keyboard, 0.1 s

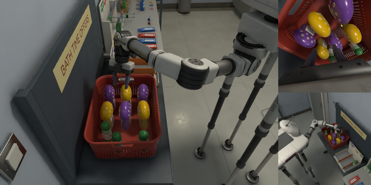R -105 633 743, -11 96 -26, 91 -1 -42, 53. Base. Camera 839, -2 68 73, 100 2 0

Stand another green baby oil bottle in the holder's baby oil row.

> a1 f2 s26 k1 q3
